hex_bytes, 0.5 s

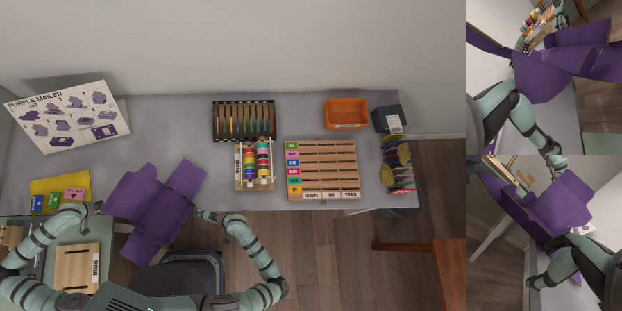R -135 1378 111, -29 95 12, -87 -31 37, 57, tips 13 5 105, 18 74 105, 4 75 105. L -526 1310 141, -1 100 0, -83 -1 -56, 81, tips 1 17 96, 18 -109 90, 3 -109 92. Base. Camera 2206, -1 96 27, 100 1 0

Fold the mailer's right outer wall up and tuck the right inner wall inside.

8A76677359318417484C4800800800800800800800800800AD23B87968157F06DB00082A8317DA800800800800800800800800800
